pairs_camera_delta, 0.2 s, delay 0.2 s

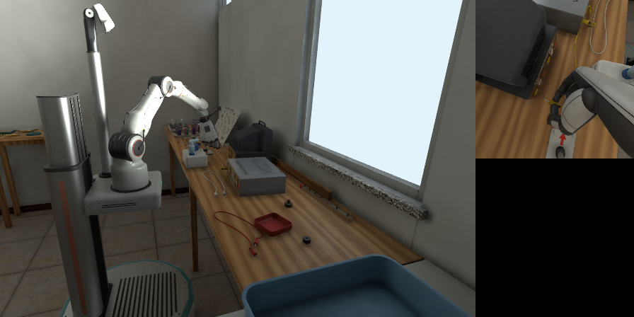R -130 -88 1861, 25 55 80, 16 79 -59, 0, tips 25 52 154, 26 78 156, 9 64 89, -14 61 79, -31 60 72. Base. Camera 1358, 2 -96 -30

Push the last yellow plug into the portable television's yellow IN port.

position x=-2 y=+11 z=+3 rotation rx=-0.6 ry=-0.2 rz=+0.5 grip=+1 thumb thumb_x=+2 thumb_y=+15 thumb_z=-7 index index_x=+3 index_y=-15 index_z=-8 middle middle_x=+0 middle_y=+0 middle_z=+0 ring ring_x=+0 ring_y=+0 ring_z=+0 little little_x=+1 little_y=-1 little_z=+0 | base forward=+0 left=+0 turn_left=+0.0
